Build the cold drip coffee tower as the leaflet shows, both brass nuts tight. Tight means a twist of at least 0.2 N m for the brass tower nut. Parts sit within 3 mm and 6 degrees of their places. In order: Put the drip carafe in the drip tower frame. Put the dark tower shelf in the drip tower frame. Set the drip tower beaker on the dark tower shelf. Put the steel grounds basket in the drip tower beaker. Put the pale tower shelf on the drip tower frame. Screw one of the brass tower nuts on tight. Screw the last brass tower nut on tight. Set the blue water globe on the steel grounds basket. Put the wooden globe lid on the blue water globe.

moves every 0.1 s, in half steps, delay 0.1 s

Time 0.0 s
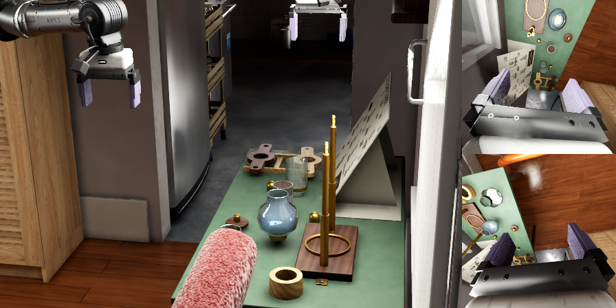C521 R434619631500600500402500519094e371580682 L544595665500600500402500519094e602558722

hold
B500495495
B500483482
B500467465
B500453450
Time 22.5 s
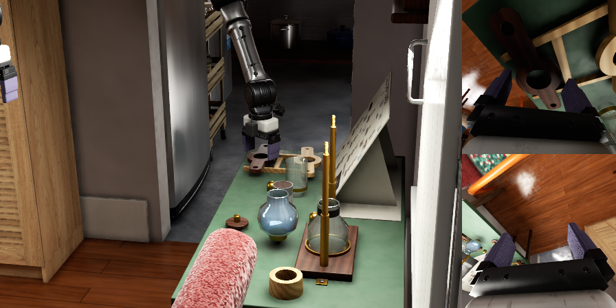C521 R367619648500600500410500544094e319580714 L515704770500600500568500427089e491592812

L500512500
hold
L500500500
hold
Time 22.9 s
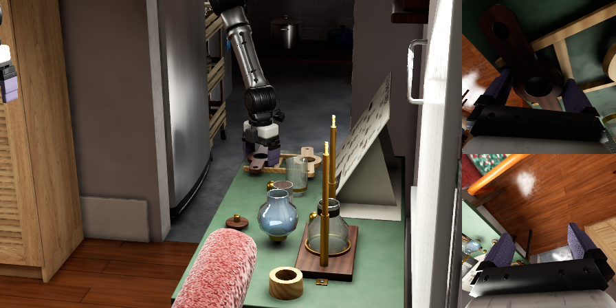C521 R367619648500600500410500544094e319580714 L515708770500600500568500427089e492595811

L500500500500498500477
hold
L500500500500500500500
hold
hold
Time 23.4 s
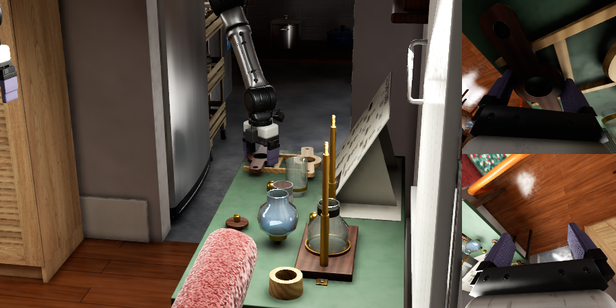C521 R367619648500600500410500544094e319580714 L515708770500600500569500427080e491595811

L500500500
L500498500
L500490500
L500478500
L500460497
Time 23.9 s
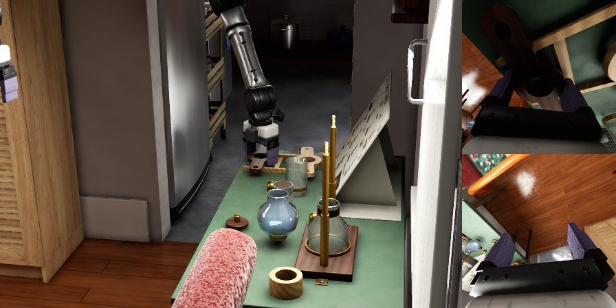C521 R367619648500600500410500544094e319580714 L515707770500600500569500427079e491594811

L501444490
L504434467
L507432442
L509434418e524496496
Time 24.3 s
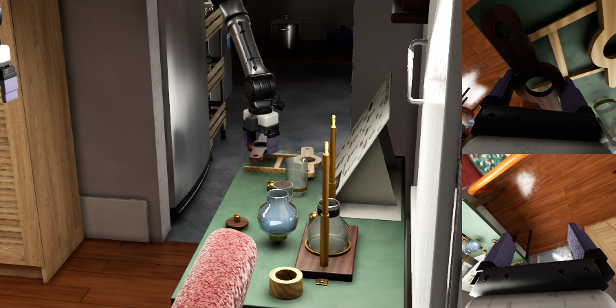C521 R367619648500600500410500544094e319580714 L515697767500600500569500427079e491589815

L510436408
L510436402
L509438401
L510438400e526536466
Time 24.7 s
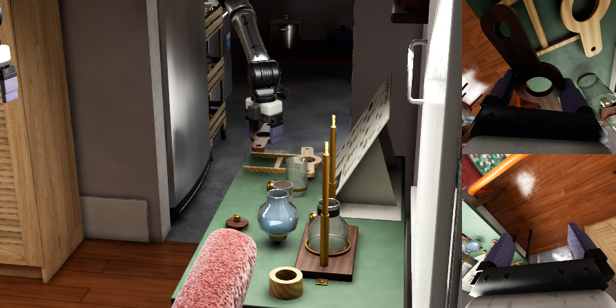C521 R367619648500600500410500544094e319580714 L517683750500600500569500427079e496590813

L510438402e517546460
L510438402e509558452
L510440402e512564443
L509438401
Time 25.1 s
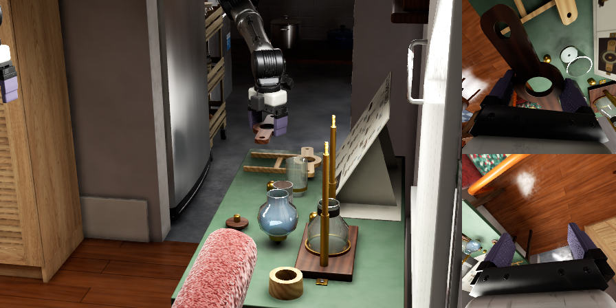C521 R367619648500600500410500544094e319580714 L519670730500600500569500427079e500599805

L510438402
L512438401e565534421
L510438402e575526414
L510438402e573522406
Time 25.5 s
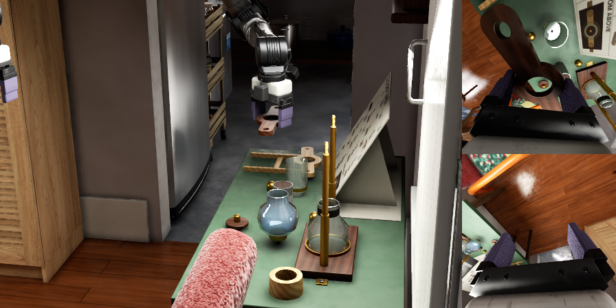C521 R367619648500600500410500544094e319580714 L521658710500600500569500427079e509608790

L510438402e561524400
L510438402e568508396
L512438401e592478394
L516438402e605454393
